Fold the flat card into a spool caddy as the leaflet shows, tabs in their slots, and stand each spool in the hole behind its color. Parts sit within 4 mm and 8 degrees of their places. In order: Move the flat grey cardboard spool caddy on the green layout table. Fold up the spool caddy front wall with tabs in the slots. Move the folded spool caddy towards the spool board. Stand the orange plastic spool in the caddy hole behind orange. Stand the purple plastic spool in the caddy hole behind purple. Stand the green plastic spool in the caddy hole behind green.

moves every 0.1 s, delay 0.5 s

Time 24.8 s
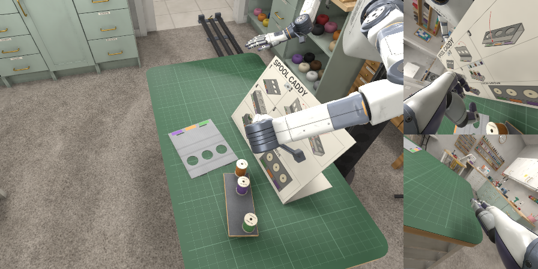C550 R577692540471596500404471501030t556604574i527644597m504653602r483645598l460622585e651630612 L546664381489596524448515416016t517475606i517431607m506457574r490460566l479461560e607586351

L486492529501505502500
L486490527500505502500
Re500500500 L487490524499505502500e485504508
L488489522499504502500e485502508
L489489520498504503500e487500507
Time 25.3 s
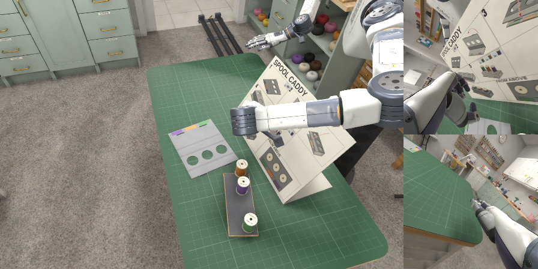C550 R577692540471596500404471501030t556604574i527644597m504653602r483645598l460622585e651630612 L539664397491595530442519421016t517475606i517431607m506457574r490460566l479461560e600596353

L491490519498504503500e488500506
L493491515499503502500e490500505
L494492512499502502500e492499504
L495493509499502501500e493498503
L496495506
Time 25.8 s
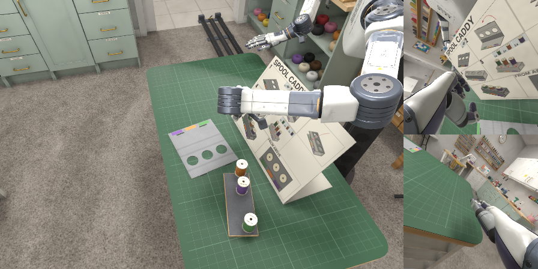C550 R577692540471596500404471501030t556604574i527644597m504653602r483645598l460622585e651630612 L532660409491595530435517426016t517475606i517431607m506457574r490460566l479461560e593600357

L497496504
hold
L500499501500500501500
hold
hold
